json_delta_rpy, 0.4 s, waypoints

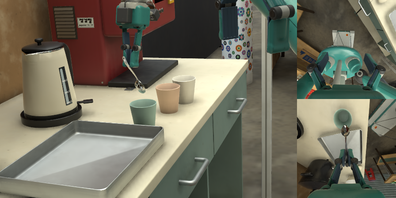R 315 -650 203, 19 13 -97, -58 82 0, 7. L 366 -61 345, 0 0 -100, 0 -100 0, 96. Camera 728 467 482, -36 -88 -30, -92 39 -7

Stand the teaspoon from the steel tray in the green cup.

{"right": {"position": {"x": -25.0, "y": -23.8, "z": -9.7}, "rotation": {"roll": 5.3, "pitch": -8.1, "yaw": -0.4}, "grip": 0.00}, "left": {"position": {"x": 0.4, "y": -0.1, "z": -0.2}, "rotation": {"roll": 0.1, "pitch": 0.0, "yaw": 0.0}}}
